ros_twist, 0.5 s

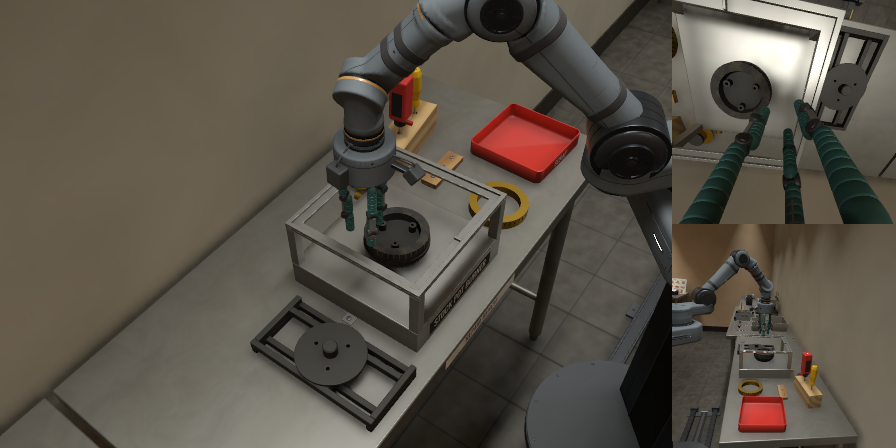R 592 -49 206, 2 0 -100, -21 98 -1, 45. Base. Camera 609 791 1087, 3 -69 -72, -100 3 -7

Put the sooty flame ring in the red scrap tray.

twist: {linear: {x: -0.117, y: -0.219, z: -0.063}, angular: {x: 0.00, y: 0.00, z: -0.63}}
gripper: {position: 0.045}
cmd_vel: {linear: {x: 0.000, y: 0.000}, angular: {z: 0.000}}
